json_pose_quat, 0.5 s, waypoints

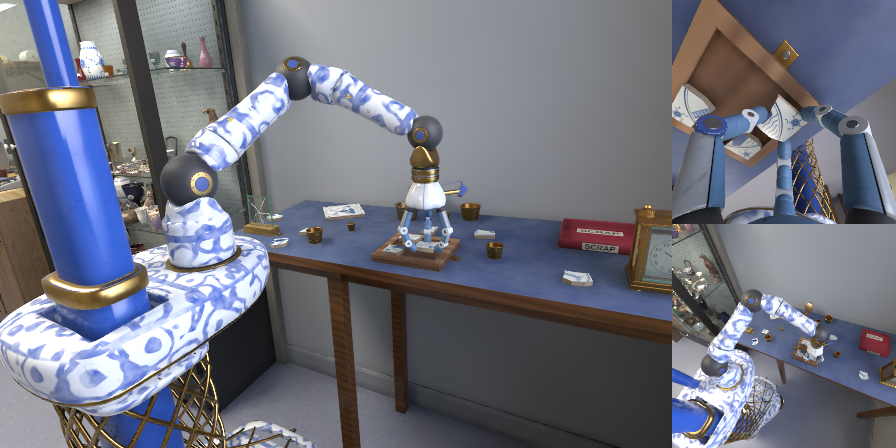R 370 -391 49, 0 0 -100, -97 -25 1, 45, tips 0 -30 146, 26 16 146, -26 16 146. Base. Camera -475 -696 399, 80 52 -31, 52 -85 -8
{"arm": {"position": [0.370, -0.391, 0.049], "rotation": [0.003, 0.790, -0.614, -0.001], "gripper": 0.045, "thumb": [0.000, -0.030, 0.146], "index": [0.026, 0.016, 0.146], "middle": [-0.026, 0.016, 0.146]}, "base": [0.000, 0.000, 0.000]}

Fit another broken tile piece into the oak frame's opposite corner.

{"arm": {"position": [0.371, -0.393, 0.047], "rotation": [0.003, 0.781, -0.624, -0.001], "gripper": 0.030, "thumb": [0.000, -0.027, 0.146], "index": [0.022, 0.014, 0.145], "middle": [-0.022, 0.013, 0.145]}, "base": [-0.001, 0.000, 0.000]}
